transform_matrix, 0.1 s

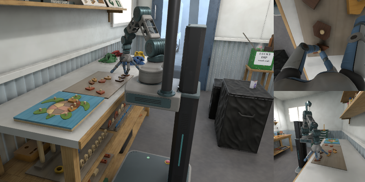R 363 -429 840, 0 0 -100, 66 -75 0, 8, tips 0 -13 157, 123 0 139, 0 14 157, -123 0 139. Base. Camera -183 1101 1309, 26 -89 -36, -96 -29 3
matrix: 0.754 0.656 0.004 0.363 0.656 -0.754 0.001 -0.429 0.004 0.002 -1.000 0.840; gripper: 0.008; thumb: 0.000 -0.013 0.157; index: 0.123 0.000 0.139; middle: 0.000 0.014 0.157; ring: -0.123 0.000 0.139
base: 0.000 0.000 0.000

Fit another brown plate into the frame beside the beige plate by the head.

matrix: 0.754 0.656 0.004 0.363 0.656 -0.754 0.001 -0.429 0.004 0.002 -1.000 0.847; gripper: 0.000; thumb: 0.000 0.006 0.145; index: 0.116 0.000 0.145; middle: 0.000 -0.014 0.138; ring: -0.116 0.000 0.145
